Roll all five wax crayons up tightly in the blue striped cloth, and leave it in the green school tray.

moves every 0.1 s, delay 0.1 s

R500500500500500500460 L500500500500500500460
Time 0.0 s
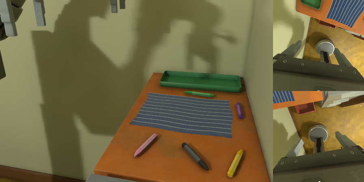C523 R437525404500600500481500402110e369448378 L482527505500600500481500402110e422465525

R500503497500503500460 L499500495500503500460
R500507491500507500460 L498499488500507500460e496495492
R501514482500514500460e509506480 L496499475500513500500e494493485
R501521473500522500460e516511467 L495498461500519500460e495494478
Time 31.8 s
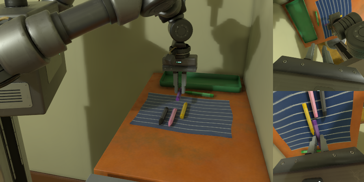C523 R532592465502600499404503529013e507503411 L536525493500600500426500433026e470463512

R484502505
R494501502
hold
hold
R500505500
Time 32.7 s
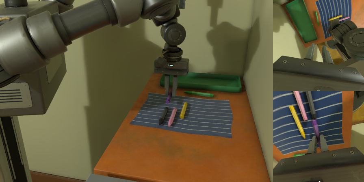C523 R528597466500600500404500530013e509507411 L536525493500600500426500433026e470463512

R500512501500500500510
R499507501500500500507
hold
hold
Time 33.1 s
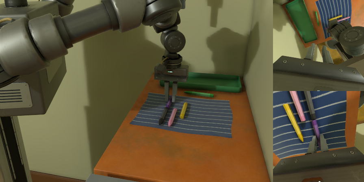C523 R528601467500600500404500530023e509510412 L536525493500600500426500433026e470463512

hold
hold
R501498500
R500489500
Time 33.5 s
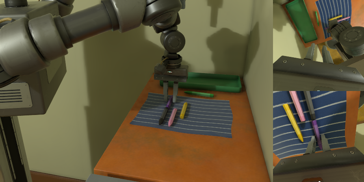C523 R528601467500600500404500530020e509510412 L536525493500600500426500433026e470463512

R499479499500502500506
R495471493500513500500
R490469486500525500500e495477482
R485478480500537500500e497480476
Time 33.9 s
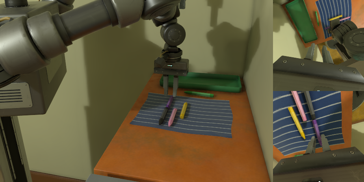C523 R527594466500600500407500536022e508505410 L536525493500600500426500433026e470463512

R482490477500544500500e501490473 L500501499500500500503
R481497476500548500500e501492473 L503509498500498500500
R481499476500548501500e501495474 L507520497500496500500
R481499476500548501500e502499474 L511534495500493500500
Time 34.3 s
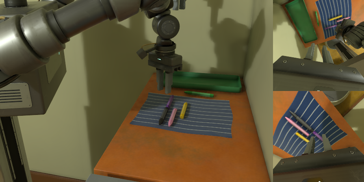C523 R519588455501600500450500587026e508498396 L536528492500600500427500431029e472465513

R481499476500548500500e499495476 L515544493500491500500
R481498475499548500500e497492478 L517550491500490500500
R481498475499549501500e499497476 L517551490500489500500
R481498476500548501500e500501475 L516551490500489500500
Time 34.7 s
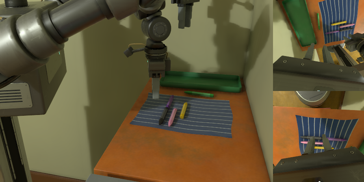C523 R512587447501600500508500600026e507497389 L542544489499600500435500424029e481472516

R481499476500548501500e499501476 L517551491500489499500
R481498476500548500500 L517552490500489499500
R480498476500549500500 L517551491500489499500
R481498476500548501500 L516549491500490500500
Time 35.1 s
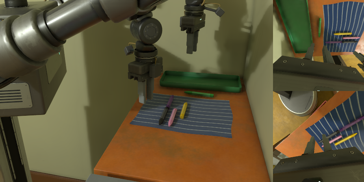C523 R503586435501600501576499565026e507497376 L550568485500600500450500413029e494490515

R481498475499548501500 L515546492500491500500
R481498475499548501500e494495480 L512536493500493499500
R482498477500546500500e493495480 L508524495500495499500
R484498482500537500500e494495484 L504513498
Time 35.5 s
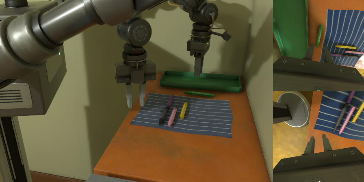C523 R496586426500600500599500511026e505497369 L555584482499600500460500408029e499501511

R489499488500526500500e495497490 L502507499500498500500e504510500
R495499494500514501500
R498500498
hold
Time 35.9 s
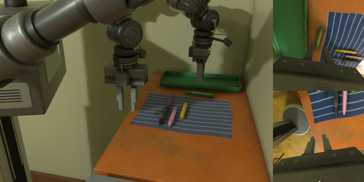C523 R491585421500600501596500471026e503495364 L556588481500600500463500407029e501505510

hold
hold
hold
L500510500
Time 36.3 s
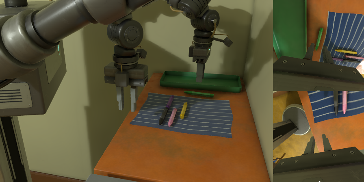C523 R491585421500600500596500471026e503495364 L556588481500600500463500407029e501505510

L499520500
L499528500
L499529501
L499524500
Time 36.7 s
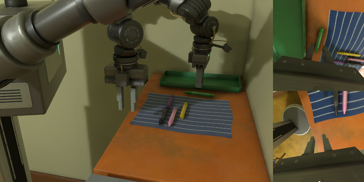C523 R491585421500600500596500471026e503495364 L556595481500600500463500407029e502509511

R500500500 L499517500500500500481
L500508500
hold
L500500500
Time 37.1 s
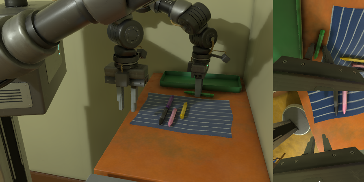C523 R491585421500600500596500471026e503495364 L556602481499600500463500407026e504514512

hold
hold
L500500500500500500496
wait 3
L500499501
L500492501
L499483500500502500500
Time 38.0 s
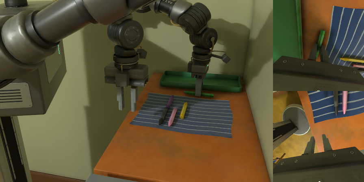C523 R491585421500600500596500471026e503495364 L556602481500600500463500407013e504514512

L495473496500510500500
L490469492500519500500
L484478487500529500500e490473500
L481493484500537500500e492480499
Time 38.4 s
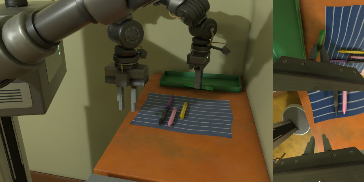C523 R491585421500600500596500471026e503495364 L553591479500600500447500415013e501504512

L479502483500542500500e493484498
L479504483499543500500e495488499
L478504483500542501500e497494499
L478503483500542501500e496493498
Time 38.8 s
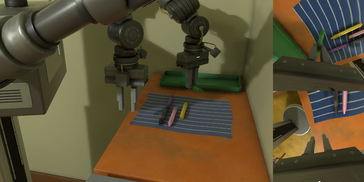C523 R491585421500600500596500471026e503495364 L545592472500600500408500460013e498499511

L479503483500541500500e495491494
L481503485500538500500e494490493
L485502488500530500500e497495495
L489501492500521500500e500500499
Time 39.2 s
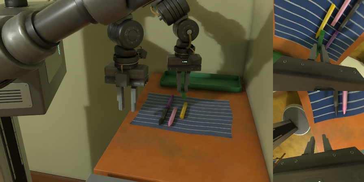C523 R491585421500600500596500471026e503495364 L536593466500600500401500516013e497496509

L495500496500511500500e502503502
Le501502501
hold
hold
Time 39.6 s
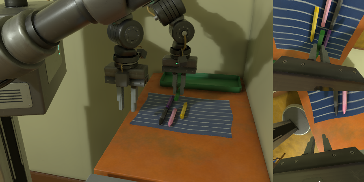C523 R491585421500600500596500471026e503496364 L534593464500600500404500530013e497496509

hold
L500505500
L500511500
L500515500
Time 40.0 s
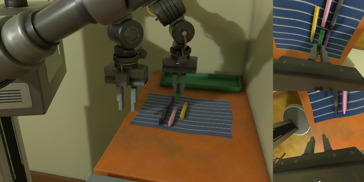C523 R491585421500600500596500471026e503495364 L534595464500600500404500529013e498498509

L500516500
L499515500
L500512500500500500510
L500507500499500500507
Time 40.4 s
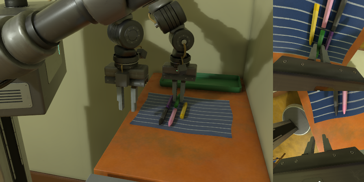C523 R491585421500600500596500471026e503495364 L534600464500600501404500529013e499501509

hold
L500500500500500500500
hold
L500499500
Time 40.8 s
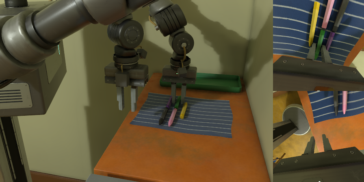C523 R491585421500600500596500471026e503495364 L534602464500600500404500529020e500503509

L500498500
L500491501
L498482501500500500506
L491473504
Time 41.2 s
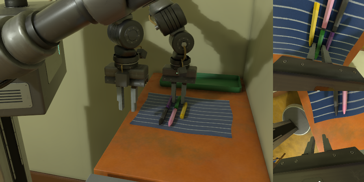C523 R491585421500600500596500471026e503495364 L534600464500600500404500529020e499500509

R500500501 L481469508e488472514
R502501507 L469478513e488473523
R504503515 L459491518e491482529
R507506527 L456500520e493489530
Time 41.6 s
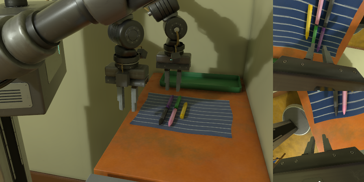C523 R492586422500600501596500471026e504496365 L527590467500600500404500529026e495492515

R511508535 L461501518e493491525
R511508536 L471501513
R510508533 L480501508
R507505524 L489500504
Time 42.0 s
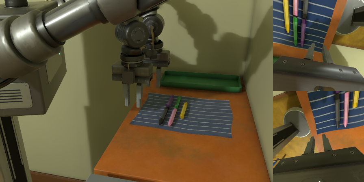C523 R496589436500600500596500471026e508499381 L510590475501600500404501529026e492488526

R504503515 L494500502
R502502508
R501501504
R501500502
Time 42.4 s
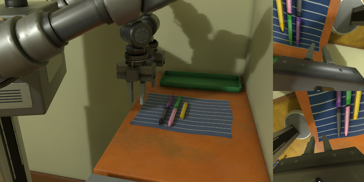C523 R498590442500600500596500471026e509500385 L508590476500600500404500529026e492488527

hold
hold
hold
R499506499 L499506500
R499512499 L499512500
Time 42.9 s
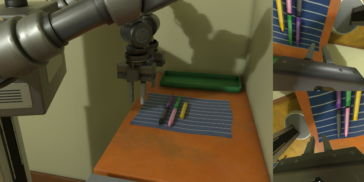C523 R498590442500600500596500471026e509500385 L508590476500600500404500529026e492488527

R500519500 L500519500
R501523500 L501523500
R500522499 L501521500
R500516499 L500516500
